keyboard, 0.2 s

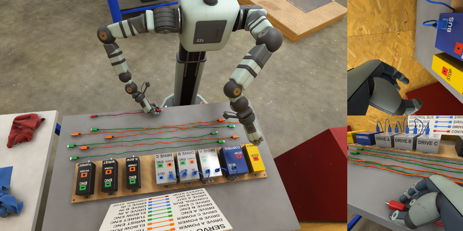R -57 947 567, 74 67 9, 13 0 -99, 12, tips 14 22 105, 13 57 105, 5 36 63, -8 34 56. L 400 745 310, 66 75 3, -5 0 100, 20, tips 12 -16 104, 12 -63 106, 5 -36 62, -8 -34 56. Base. Camera 1778, 4 87 49, 100 -4 0

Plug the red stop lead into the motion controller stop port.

R> r2 x6 thumb 0 6 0 index 0 -4 0
